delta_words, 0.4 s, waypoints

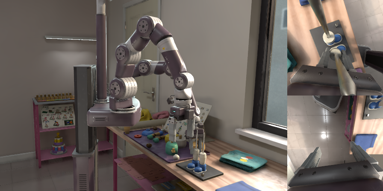R 158 318 1011, 0 100 0, 78 0 63, 94. L 291 513 1341, 3 91 -41, -100 3 -2, 35. Base. Camera 606, 0 15 99, 100 -1 0

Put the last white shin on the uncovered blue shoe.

R right 0 ccw 1 L down 5 tipleft 1 close 35
